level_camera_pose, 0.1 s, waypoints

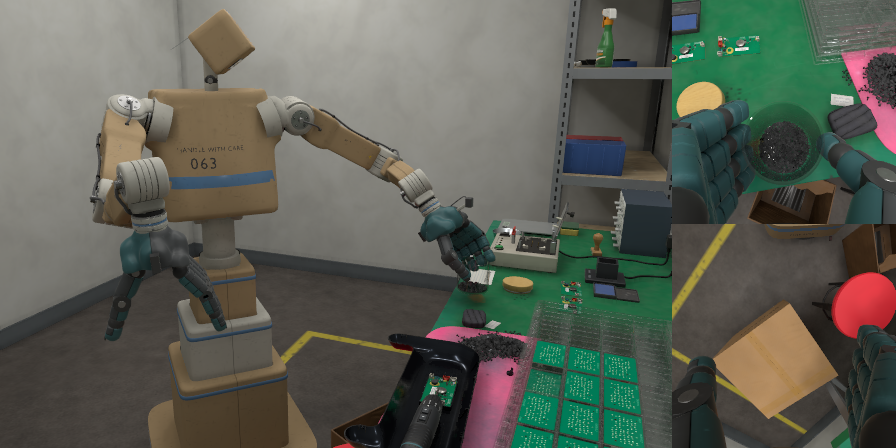R -317 450 981, 5 100 6, 95 -7 30, 156, tips 0 -96 181, 43 93 184, 14 93 184, -14 93 184, -43 93 184. L 363 520 1466, 54 77 -33, -51 0 -86, 76, tips 0 52 180, 43 -49 183, 14 -50 183, -14 -49 183, -43 -49 183. Camera 623, 0 26 96, 100 0 0
R421612495505600506595493530156t500500500i500500500m500500500r500500500l500500500 L591630616554577467449500414076t500500500i500500500m500500500r500500500l500500500

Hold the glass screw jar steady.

R423613496510599510596487524156 L588624614555578470451501413061t500469494i500515498m500516498r500516498l500515498
